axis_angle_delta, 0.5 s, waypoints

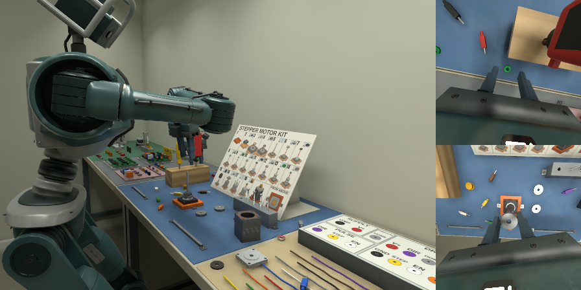R 347 100 181, 15 8 -99, 50 -86 1, 36. L 464 456 59, 6 -16 -98, -96 -27 -1, 42. Base. Camera 143 -908 386, 30 94 -16, 95 -30 1

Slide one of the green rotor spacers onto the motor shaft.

right position: 0.2 -0.3 -5.3; gripper: 3.2
left position: 0.0 -0.2 -4.5; gripper: 3.1
base: 0.0 0.0 0.0
